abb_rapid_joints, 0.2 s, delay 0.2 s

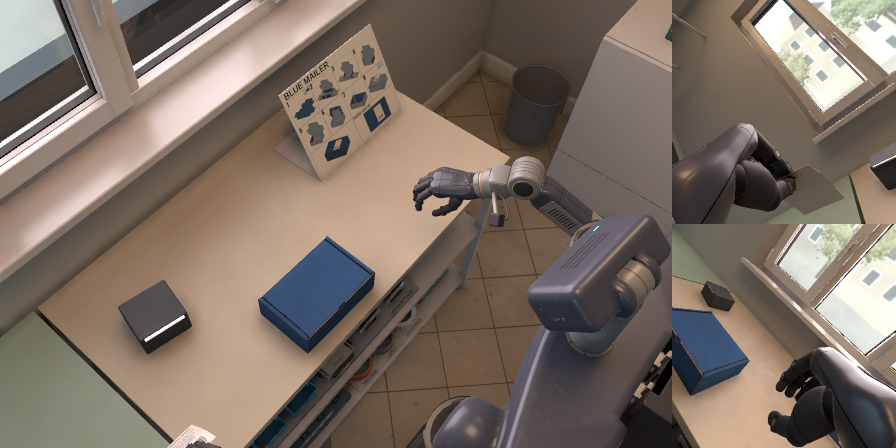R joints 91 48 -76 122 65 -63 -8, 454 -251 222, 32 15 -94, 85 40 35, 25, tips 15 27 124, 21 66 126, 4 67 125, -13 67 122, -28 70 110. L joints 50 3 11 104 85 -58 -73, 453 449 214, 85 5 -53, -53 -3 -85, 0, tips 15 -39 124, 20 -49 125, 4 -51 125, -12 -47 122, -28 -49 109. Torso joints 540. Base. Camera 40 560 1458, 36 -43 -83, -76 -65 1
T_ROB_R: MoveAbsJ [90.5,47.8,-76.2,121.8,64.5,-63.0,-8.3], vmax, fine, tool0;
T_ROB_R: g_MoveTo 24.7;
T_ROB_R: Set_thumb [15.1,27.0,124.1];
T_ROB_R: Set_index [20.8,66.4,125.6];
T_ROB_R: Set_middle [4.4,66.9,125.1];
T_ROB_R: Set_ring [-12.6,67.1,121.6];
T_ROB_R: Set_little [-27.7,69.5,109.5];
T_ROB_L: MoveAbsJ [50.0,3.1,10.9,104.1,84.6,-57.8,-73.0], vmax, fine, tool0;
T_ROB_L: g_MoveTo 0.0;
T_ROB_L: Set_thumb [14.5,-39.0,124.0];
T_ROB_L: Set_index [20.5,-48.9,125.0];
T_ROB_L: Set_middle [3.8,-51.2,125.2];
T_ROB_L: Set_ring [-12.3,-46.7,122.0];
T_ROB_L: Set_little [-27.9,-48.8,109.2];
Set_torso [540.0];
Set_base [0.0,0.0,0.0];

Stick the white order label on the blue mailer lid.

T_ROB_R: MoveAbsJ [75.4,53.9,-73.6,115.7,63.7,-64.3,-5.0], vmax, fine, tool0;
T_ROB_R: g_MoveTo 24.5;
T_ROB_R: Set_thumb [15.2,27.5,124.0];
T_ROB_R: Set_index [20.8,66.6,126.0];
T_ROB_R: Set_ring [-12.6,67.3,121.6];
T_ROB_R: Set_little [-27.8,69.3,109.5];
T_ROB_L: MoveAbsJ [41.0,-10.1,2.0,113.9,84.6,-41.0,-76.7], vmax, fine, tool0;
T_ROB_L: Set_thumb [16.7,-52.7,119.1];
T_ROB_L: Set_index [20.7,-45.0,123.1];
T_ROB_L: Set_middle [4.2,-46.9,123.1];
T_ROB_L: Set_ring [-12.3,-47.4,121.9];
T_ROB_L: Set_little [-27.7,-49.6,109.1];
Set_base [-0.4,0.1,0.0];
